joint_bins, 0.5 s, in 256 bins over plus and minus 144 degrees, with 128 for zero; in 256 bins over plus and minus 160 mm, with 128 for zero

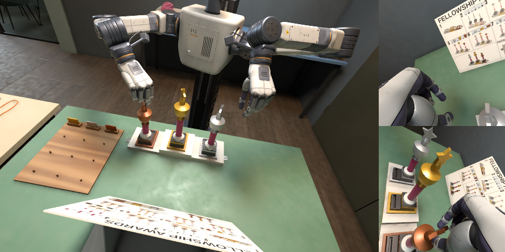R joints 91 22 -75 77 101 -71 -23, 598 7 1016, -1 -1 -100, 23 97 -1, 5, tips 14 33 125, 16 62 126, 6 44 74, -10 40 66, -21 39 59. L joints 141 64 -122 118 80 -86 87, 508 330 1073, 2 -8 -100, -80 -60 3, 11, tips 15 -29 125, 16 -65 125, 7 -43 74, -10 -40 66, -21 -39 60. Torso joints 620. Base. Camera 1009 351 1417, -67 -26 -69, -46 88 12

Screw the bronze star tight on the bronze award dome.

134 127 120 140 102 122 189 0 133 157 112 134 100 113 128 128 125 128 128 126 128 128 126 128 128 128 128 128 128 128 28 128 128 128 128 128 128 128 128 128 128 128 128 128 128 128 126 128 128 128
